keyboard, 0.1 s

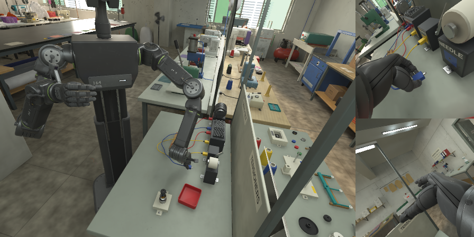R -219 235 489, 98 -2 22, 20 -33 -92, 81, tips 13 -10 103, 18 89 104, 3 90 105, -11 90 102, -24 88 86. L 117 743 683, 19 98 -5, -23 0 -97, 14, tips 12 -27 103, 17 -53 105, 3 -53 105, -10 -48 102, -23 -50 92. Base. Camera 798, 4 54 84, 100 -8 0

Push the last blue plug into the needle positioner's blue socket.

L> d10 s3 i1 l1 x13
